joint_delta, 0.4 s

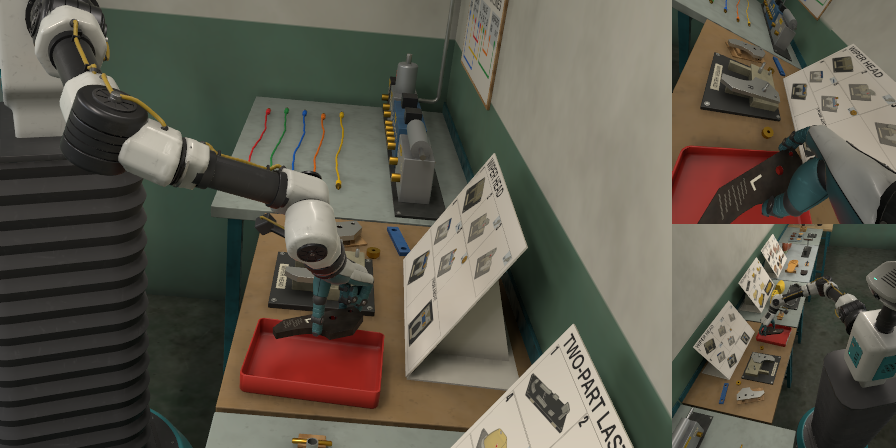R joints -18 80 86 112 -44 -53, 373 -549 85, 0 0 -100, 85 53 0, 79, tips 15 2 126, 25 87 128, 5 103 125, -10 43 56, -22 42 51. Torso joints 435. Base. Camera -95 -1536 764, 38 82 -42, 92 -38 9

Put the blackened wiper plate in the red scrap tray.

R521469413531448407485t503551491i494482499m504462496r500500500l501500500 B500500500
